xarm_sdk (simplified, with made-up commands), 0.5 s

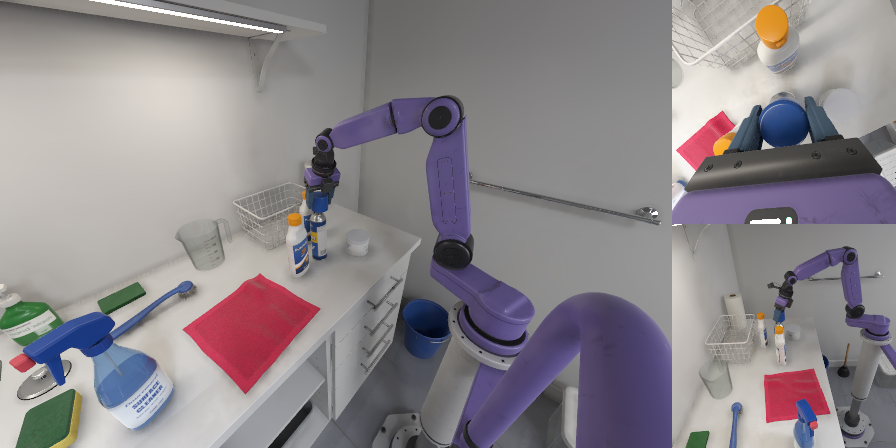R 537 2 223, 32 -13 -94, -35 -94 1, 57. Camera 40 473 547, 57 -64 -51, -75 -67 0
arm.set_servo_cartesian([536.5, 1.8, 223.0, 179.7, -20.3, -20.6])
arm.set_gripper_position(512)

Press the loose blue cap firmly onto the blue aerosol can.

arm.set_servo_cartesian([544.4, 4.5, 189.1, 179.8, -20.6, -20.7])
arm.set_gripper_position(422)
